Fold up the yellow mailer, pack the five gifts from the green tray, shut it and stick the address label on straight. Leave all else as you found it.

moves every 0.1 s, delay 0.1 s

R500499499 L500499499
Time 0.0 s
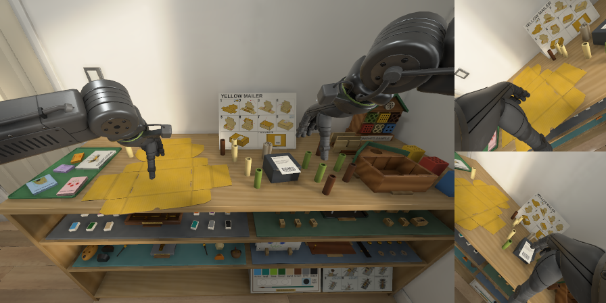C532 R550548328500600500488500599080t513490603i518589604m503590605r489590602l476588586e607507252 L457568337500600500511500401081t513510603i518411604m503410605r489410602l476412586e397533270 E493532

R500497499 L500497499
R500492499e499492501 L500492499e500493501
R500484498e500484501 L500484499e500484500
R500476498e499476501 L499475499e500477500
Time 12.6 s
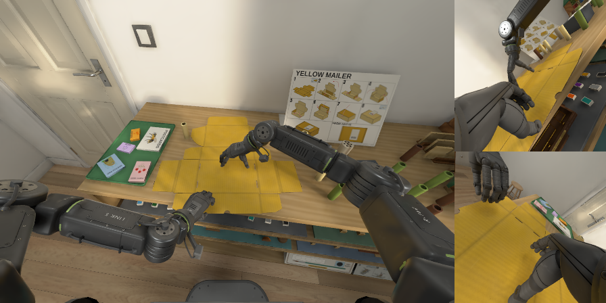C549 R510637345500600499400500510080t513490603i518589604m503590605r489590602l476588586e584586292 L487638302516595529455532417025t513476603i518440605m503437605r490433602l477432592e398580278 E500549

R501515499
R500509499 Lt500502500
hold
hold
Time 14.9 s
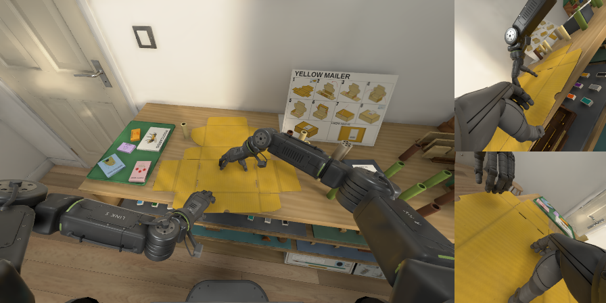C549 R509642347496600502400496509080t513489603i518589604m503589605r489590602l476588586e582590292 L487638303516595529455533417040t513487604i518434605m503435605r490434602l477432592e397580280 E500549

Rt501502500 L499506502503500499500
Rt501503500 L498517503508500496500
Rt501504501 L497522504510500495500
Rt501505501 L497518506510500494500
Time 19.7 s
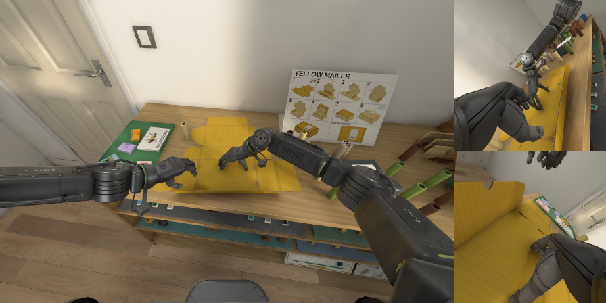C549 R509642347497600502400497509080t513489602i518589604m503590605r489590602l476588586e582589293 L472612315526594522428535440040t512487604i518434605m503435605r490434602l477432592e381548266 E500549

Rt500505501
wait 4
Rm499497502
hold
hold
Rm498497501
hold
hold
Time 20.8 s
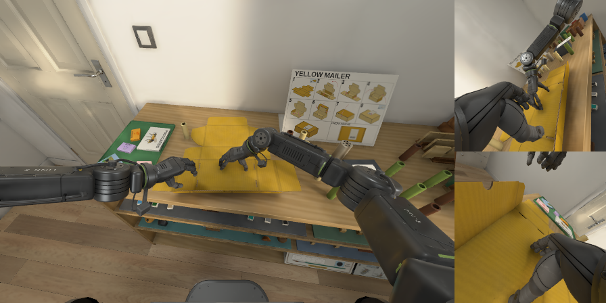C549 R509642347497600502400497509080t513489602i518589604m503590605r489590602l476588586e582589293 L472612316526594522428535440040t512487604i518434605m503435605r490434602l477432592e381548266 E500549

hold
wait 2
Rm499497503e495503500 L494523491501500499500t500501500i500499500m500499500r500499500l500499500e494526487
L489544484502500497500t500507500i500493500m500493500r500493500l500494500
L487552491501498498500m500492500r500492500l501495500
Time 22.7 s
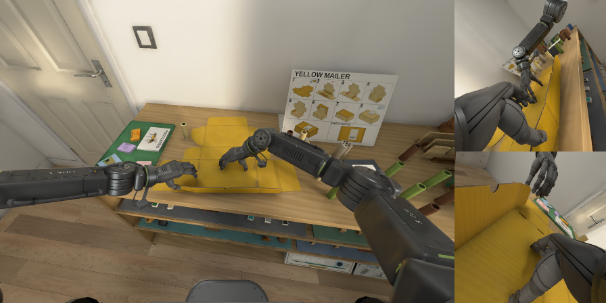C549 R509642347497600502400496509080t513490602i518589604m503590606r489590602l476588586e582589293 L469626326534592517418538458056t513496604i518427605m503427605r490427602l477426592e385554273 E500549

L523495524500522500500
L529496514500521500500
L532498504500519501500t499497501
Rm498498502 L533499494500517502500
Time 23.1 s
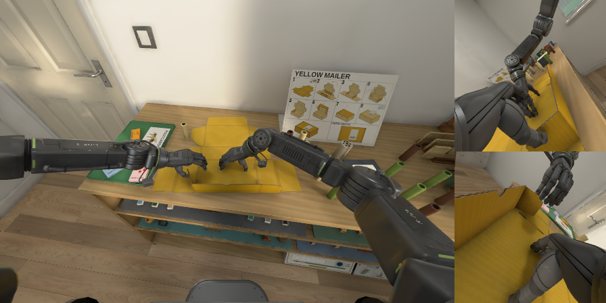C549 R509642347497600502400496509080t513490602i518589604m504590606r489590602l476588586e582589293 L477624331537593509410538478057t513497604i518427605m503427605r490427602l477426592e393551283 E500549

L531501487500513502500t499496501
L529503482499508502500t499495500
Rt499504501m498498501 L525505480499504503500
L520508478499502504500t500496500
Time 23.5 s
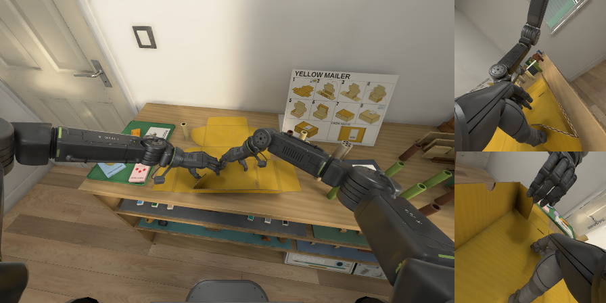C549 R509642347497600502400496509080t513490602i518589604m504590605r489590602l476588586e582589293 L489625325534594503406535492055t511494605i518427605m503427605r490427602l477426592e403549292 E500549

L514509479500500504500
L510509481500500504500t501498500
L506507487
Lt502500500
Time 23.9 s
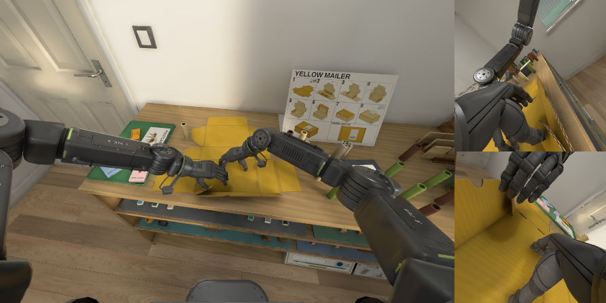C549 R509642347497600502400497509080t513490602i518589604m503589605r489590602l476588586e582589293 L493628318530595503405530493053t511492605i518427605m503427605r490427602l477426592e405548293 E500549

L498499503
Rm498499503 L494491513499500499500t502501500
L489484520500500498500t502501500
L484478523t502501500
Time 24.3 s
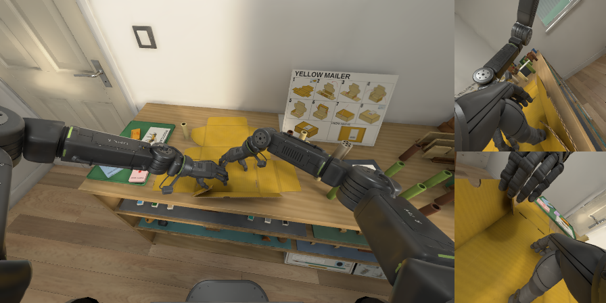C549 R509642347497600502400497509080t513490603i518589604m503590605r489590602l476588586e582589293 L492625321530595502405530493054t513493605i518427605m503427605r490427602l477426592e405546293 E500549

L480474520t501501500
L478471515t500501500
L482476509t499501500
L489486505
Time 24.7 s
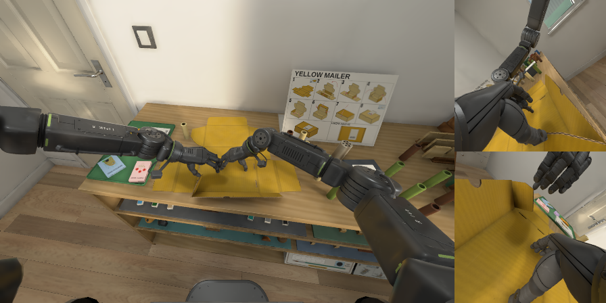C549 R509642347497600502400497509080t513490603i518589604m503590605r489590602l476588586e582589293 L485616327531595503405531493055t513494605i518427605m503427605r490427602l477426592e402539290 E500549

hold
Rm499499502 L499500501
hold
hold
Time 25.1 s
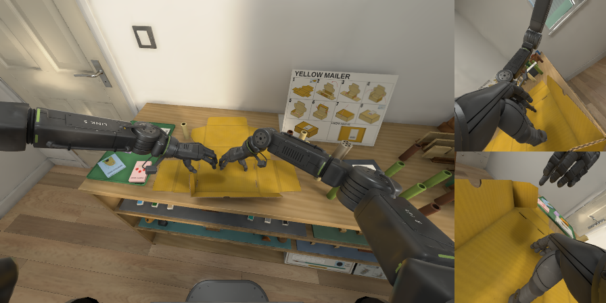C549 R509642347497600502400497509080t513490603i518589604m503590605r489590602l476588586e582589293 L484614327531595503405531493055t513494605i518427605m503427605r490427602l477426592e401538289 E500549

hold
hold
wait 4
Rm498499501 L487501520499497503500e501501501
L474502540498494507500e503503503
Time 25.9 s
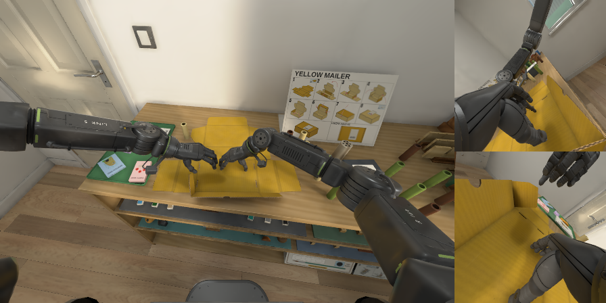C549 R509642347497600502400497509080t513490603i518589604m503590605r489590602l476588586e582589293 L484614327531595503405531493055t513494605i518427605m503427605r490427602l477426592e401538289 E500549

L465504554498492509500e504508505
L463506556498492510500e507512508
L465513555499493509500e511519512
Rm499499502 L469522554499495508500
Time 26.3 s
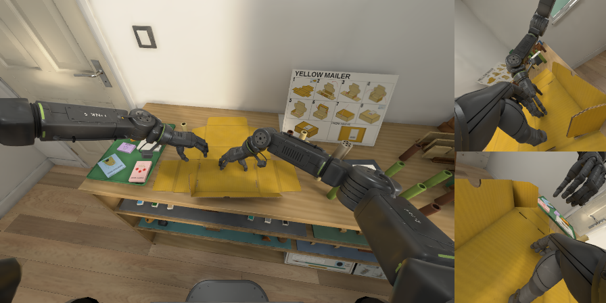C549 R509642347497600502400497509080t513490603i518589604m503590605r489590602l476588586e582589293 L472615345521598502404521484055t513494605i518427605m503427605r490427602l477426592e404542292 E500549

L474533552500497506500
L478540550500498505500
Rm499499503 L483548543500499504500
L487550535
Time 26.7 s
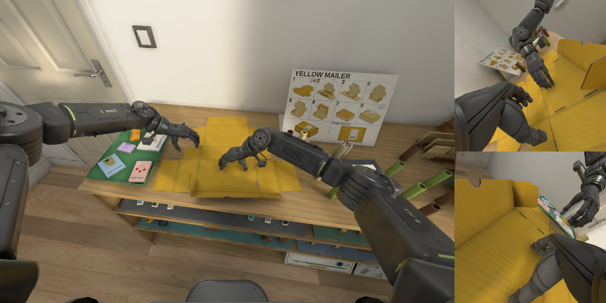C549 R509642347497600502400497509080t513490603i518589604m503590605r489590602l476588586e582588293 L463626363514599502403514480055t513494605i518427605m503427605r490427602l477426592e415555299 E500549

L492537521
hold
Rm498499502
hold
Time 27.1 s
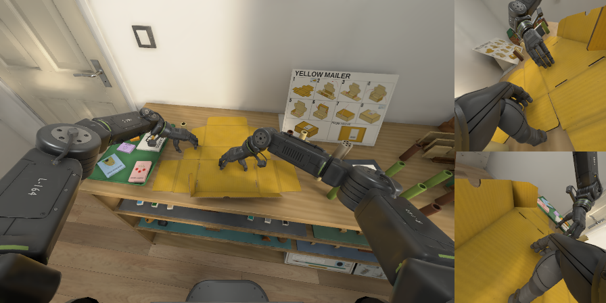C549 R509642347497600502400497509080t513490603i518589604m504590605r489590602l476588586e582589292 L460638370513599501403513480055t513494605i518427605m503427605r490427602l477426592e423566302 E500549

hold
L500501501500500501500
hold
hold
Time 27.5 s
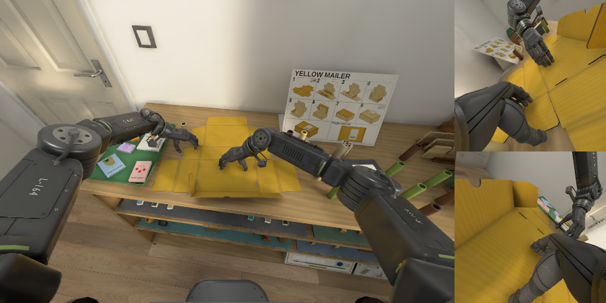C549 R509642347497600502400497509080t513490603i518589604m503590605r489590602l476588586e582589293 L460638370512599502403512480055t513494605i518427605m503427605r490427602l477426592e423565302 E500549

L499501501
hold
L499503501
L501507502
L502511502
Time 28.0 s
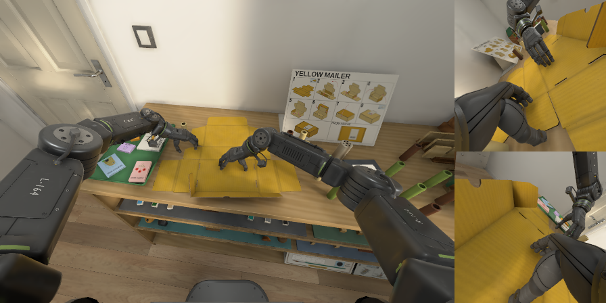C549 R509642347497600502400497509080t513490603i518589604m503590605r489590602l476588586e582589293 L460638370512599502403512480055t513494605i518427605m503427605r490427602l477426592e424566302 E500549

L503512502
Rm498500502 L503510501
L504506501
L505503500
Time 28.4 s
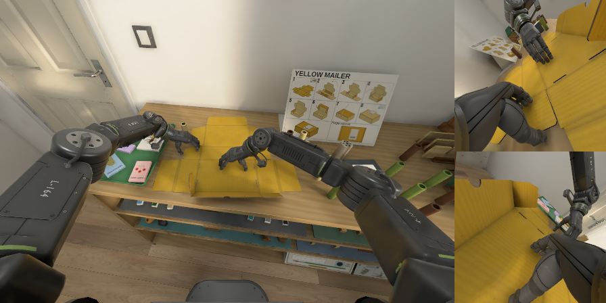C549 R509642347497600502400497509080t513490603i518589604m503590605r489590602l476588586e582589293 L462641371512599502403512480056t513496605i518427605m503427605r490427602l477426592e427569302 E500549

L507503500
L508503501500500500500
L508503501t501496500
Rm499500501 L506502501t501495500
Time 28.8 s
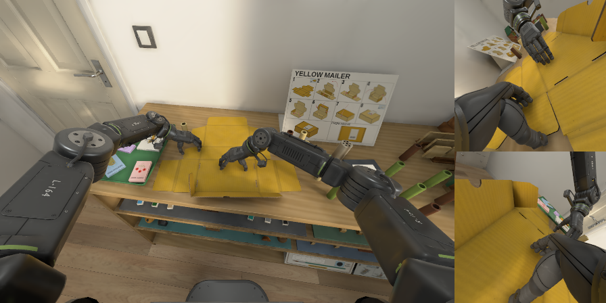C549 R509642347497600502400497509080t513490603i518589604m503590605r489590602l476588586e582589293 L464641371511599502403511480060t512499604i518427605m503427605r490427602l477426592e427569303 E500549

L504500500t501492500
L503497500t502491500
L502495500t502491500
L502491501
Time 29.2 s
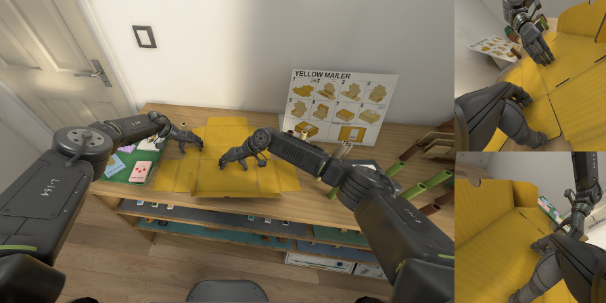C549 R509642347497600502400497509080t513490603i518589604m504590605r489590602l476588586e582589293 L465641370511599502403511480058t512497604i518427605m503427605r490427602l477426592e428568303 E500549

Rm498500502 L503487500t502491501
L506483500
L510479500t502490501
L515477500
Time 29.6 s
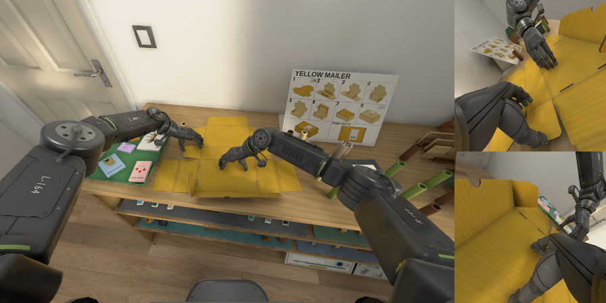C549 R509642347497600502400497509080t513490603i518589604m503590605r489590602l476588586e582589293 L466635370511599503403511480059t512498604i518427605m503427605r490427602l477426592e425562303 E500549

L521476501t503488500
L526478501t503487500
L529482500t503485500
L525487500t503484500
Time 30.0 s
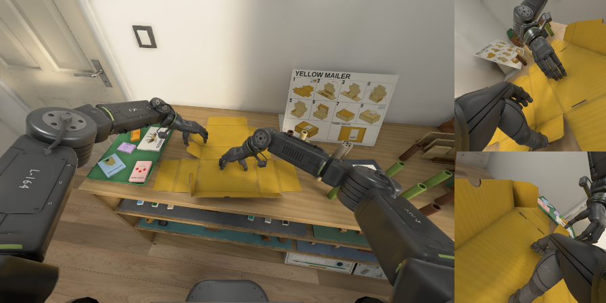C549 R509642347497600502400497509080t513490603i518589604m503589605r489590602l476588586e582589293 L473627371510599503403511480061t512500604i518427605m503427605r490427602l477426592e425557304 E500549

L508492500t503482500
Rm499500503 L488497501t504483500
L470506501t503487499
L462514501500500499500t501496500
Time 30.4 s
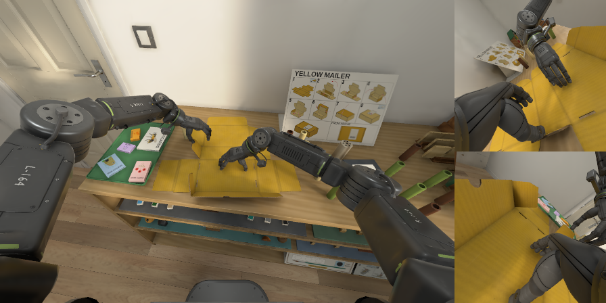C549 R509642347497600502400497509080t513490603i518589604m503590605r489590602l476588586e581588293 L474624370510599502403511480046t514485604i518427605m503427605r490427602l477426592e425554304 E500549

L465521500t498508500
L474524500t498511501
L486517501t498510500
Rm498500501 L494509501
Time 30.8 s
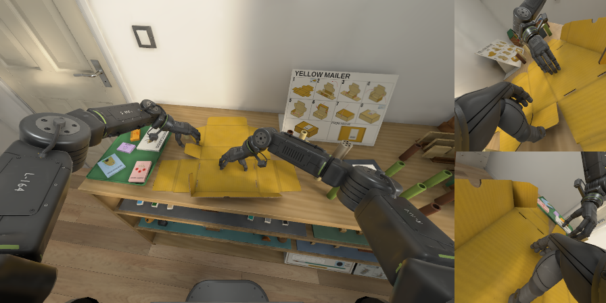C549 R509642347497600502400496509080t513490603i518589604m504590606r489590602l476588586e582589292 L463631370511599502403511480051t513491605i518427605m503427605r490427602l477426592e422559302 E500549

hold
hold
hold
hold
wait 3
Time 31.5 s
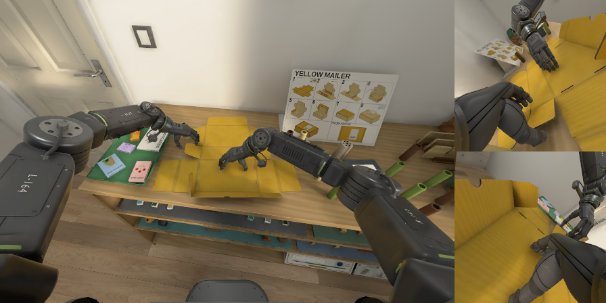C549 R509642347497600502400497509080t513490603i518589604m503590605r489590602l476588586e582589293 L462632370511599502403511480055t513494604i518427605m503427605r490427602l477426592e422561302 E500549

hold
L503509501500500499500
L508515500
L513514500
L517506500
L520494501
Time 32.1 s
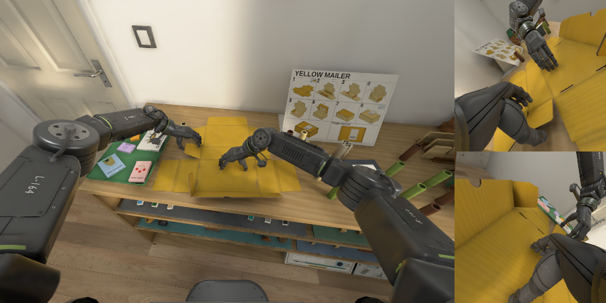C549 R509642347497600502400497509080t513490603i518589604m503590605r489590602l476588586e582589293 L465635370512599502403512480055t513494604i518427605m503427605r490427602l477426592e424563302 E500549

L524485500
L527483500e508482505
L530485500
L532491501
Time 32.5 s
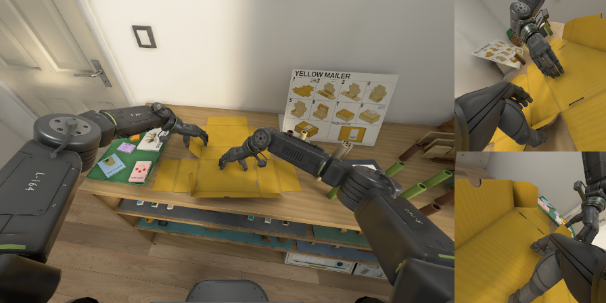C549 R509642347497600502400497509080t513490603i518589604m503590605r489590602l476588586e582589293 L474631370512599503403512480056t512495604i518427605m503427605r490427602l477426592e427558304 E500549

L534496501t500499501
L534504501
L533510500t500498501
L529517500t500497500
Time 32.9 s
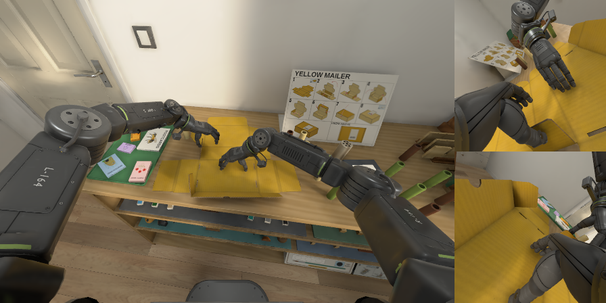C549 R509642347497600502400497509080t513490603i518589604m503590605r489590602l476588586e582589293 L486630370512599502403512480057t512497605i518427605m503427605r490427602l477426592e434558306 E500549

L524522500t501496500
Rm498499502 L517524501
L511523501
L505516501
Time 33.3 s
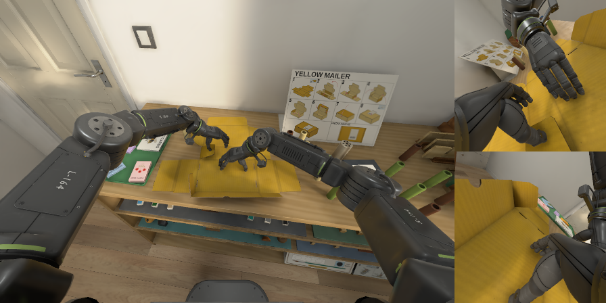C549 R509642347497600502400497509080t513490603i518589604m503590605r489590602l476588586e582589293 L494637370512599502403512480055t512494605i518427605m503427605r490427602l477426592e441565306 E500549

L501506500
L495492500
L491480501
L483469502e476477500
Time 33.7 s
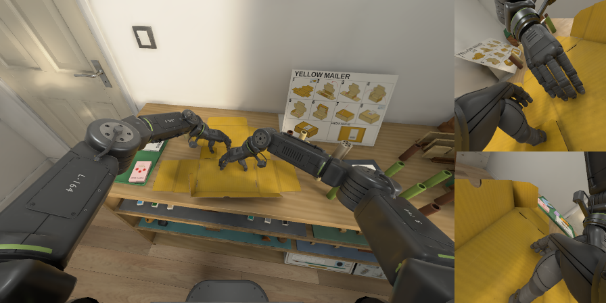C549 R509642347497600502400497509080t513490603i518589604m503590605r489590602l476588586e581589293 L495637370511599503403512480054t513493605i518427605m503427605r490427602l477426592e440563306 E500549

L478463501t500500499
L474460501
L474460501t500501500
L482472501
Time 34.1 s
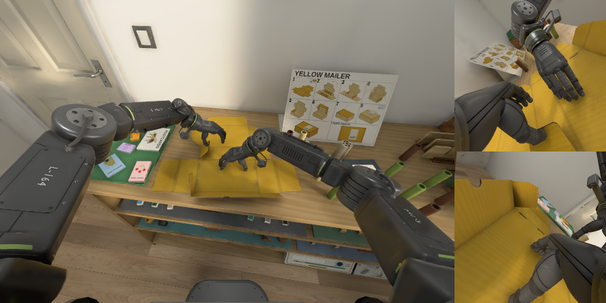C549 R509642347497600502400497509080t513490603i518589604m503590605r489590602l476588586e582589293 L489626370512599503403512480054t513493604i518427605m503427605r490427602l477426592e432556306 E500549

Lt500501500
hold
Rm499499502
L499501501
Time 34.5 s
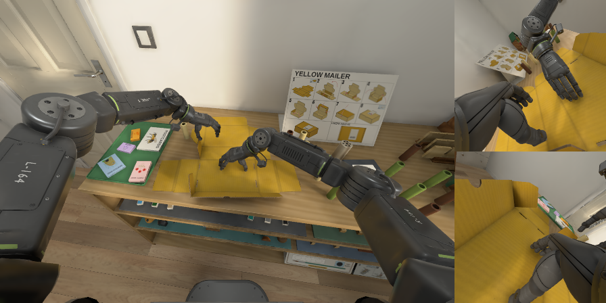C549 R509642347497600502400497509080t513490603i518589604m503590605r489590602l476588586e582589293 L484619370512599503403512480055t513494604i518427605m503427605r490427602l477426592e428551305 E500549

hold
hold
hold
hold
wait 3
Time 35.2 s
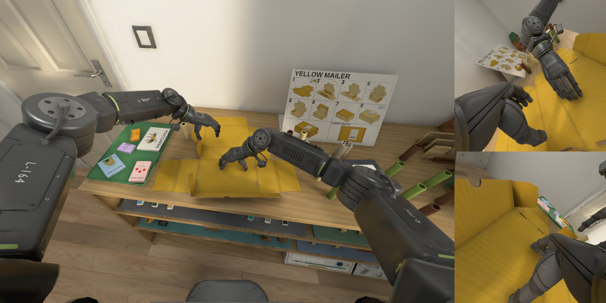C549 R509642347497600502400497509080t513490603i518589604m503590605r489590602l476588586e582589293 L484619370512599503403512480055t513494604i518427605m503427605r490427602l477426592e428551305 E500549

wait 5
R500488499t499513503i500496501m499495501r500496500l500497502 L500502480500502501500
R501463498498501497500t500512502i500490501m500490500r500490500l500493504 L501503459499502502500
R504440495500503499500i500487501m501487500r500488500l500491504 L504506444499500503500
R512432485502507503500i500489500m501490499r500488500l501490504 L510509440499497503500
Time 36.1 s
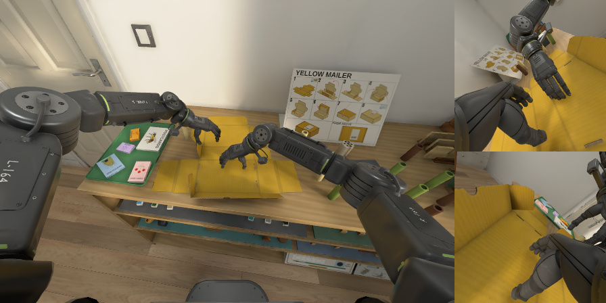C549 R510632345499600500401499510066t513502605i518579606m503581605r490581602l476582589e586584291 L485620358510600502402510481055t513494604i518427605m503427605r490427602l477426592e421544299 E500549

R527444471504514510500t500503500i500496500m500495500r500495500l500497501 L520519446498490505500
R541460459505521516500t500503500i500497500m500495500r500496500l500497501e570491452 L527530457497485506500
R550474451505526520500t500515500i500493500m500496500l500498501 L526542471497484506500
R551484447505527521500t500500499i500499500m500498500 L520547481498486505500
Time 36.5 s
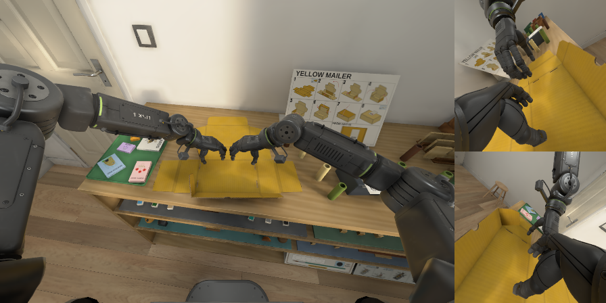C549 R521616334484598509407482532054t513507605i518573606m503574605r490574602l477576591e608580278 L492630343503600500406503466055t513494604i518427605m503427605r490427602l477426592e426537301 E500549

R542501443505525517500t500508500i500496500m500497500 L511540489499491503500
R531520440504522513500t500494500i500503500m499500500 L504529494
R520536440503518508500m500501500 L499519497
R513543446502515505500m500501500 L499514498
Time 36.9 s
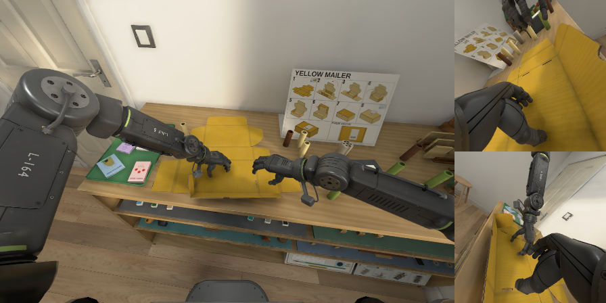C549 R532618317472594521423465553050t513509605i518571606m503572605r490574602l477575592e622577257 L495641340500600499409500459055t513494604i518427605m503427605r490427602l477426592e432541304 E500549

R509540472501511502500 L499509499
R506533500500507501500 Lm500500501
R503521514 Lt500500501m500500501
L498509500t500500501
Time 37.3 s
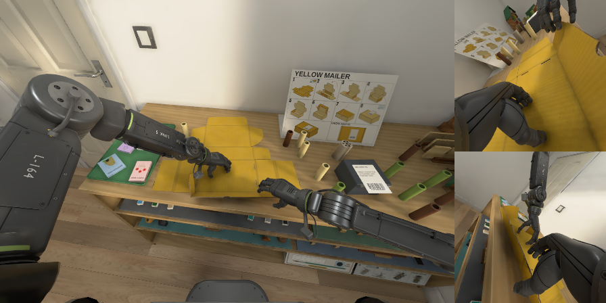C549 R536633311472592526432462562055t513505605i518573606m503573605r490574602l477575592e624583245 L495642341501600500409501459055t513495604i518428605m503427605r490427602l477426592e432544305 E500549

R499502503500501499500
R499500500
hold
R499500501500500500500 Li500498500
